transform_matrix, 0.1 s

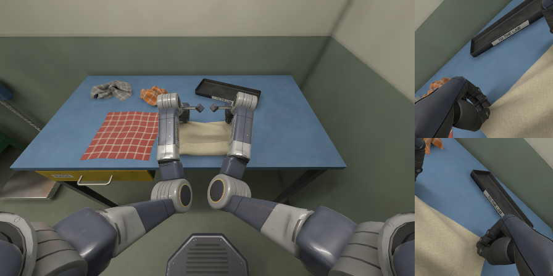R 647 -102 907, 1 1 -100, 100 8 2, 0, tips 14 43 124, 21 52 126, 4 51 125, -13 51 122, -27 53 109. L 647 105 906, 2 0 -100, -100 9 -2, 0, tips 15 -44 122, 21 -56 125, 4 -53 124, -12 -51 122, -28 -53 110. Base. Head 0 52. Camera 110 0 1463, 61 0 -79, 0 -100 0
right matrix: -0.081 0.997 0.015 0.647 0.997 0.081 0.007 -0.102 0.006 0.015 -1.000 0.907; gripper: 0.000; thumb: 0.014 0.043 0.124; index: 0.021 0.052 0.126; middle: 0.004 0.051 0.125; ring: -0.013 0.051 0.122; little: -0.027 0.053 0.109
left matrix: -0.095 -0.995 0.016 0.647 -0.996 0.095 0.001 0.105 -0.002 -0.016 -1.000 0.906; gripper: 0.000; thumb: 0.015 -0.044 0.122; index: 0.021 -0.056 0.125; middle: 0.004 -0.053 0.124; ring: -0.012 -0.051 0.122; little: -0.028 -0.053 0.110
base: 0.000 0.000 0.000
head: 0.000 0.908

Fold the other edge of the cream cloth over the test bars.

right gripper: 0.004; thumb: 0.014 0.036 0.124; index: 0.021 0.056 0.126; middle: 0.004 0.057 0.125; ring: -0.013 0.057 0.122; little: -0.027 0.059 0.109
left thumb: 0.017 -0.056 0.116; index: 0.020 -0.045 0.121; middle: 0.004 -0.052 0.123; ring: -0.012 -0.052 0.122
